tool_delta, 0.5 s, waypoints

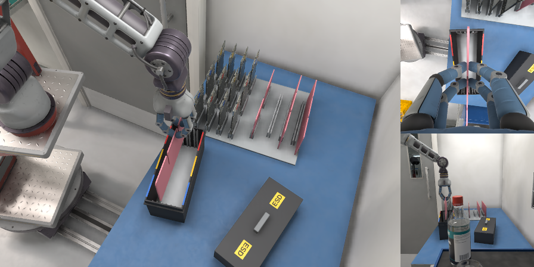R -61 680 459, 1 100 0, 97 -1 -23, 0, tips 18 -5 146, 18 8 146, -18 6 146, -18 -7 146. Base. Camera 916, 0 84 54, 100 0 0

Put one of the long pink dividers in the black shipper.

R502501507500500496500t500518489i500474485m500475486r500524486 B500500500
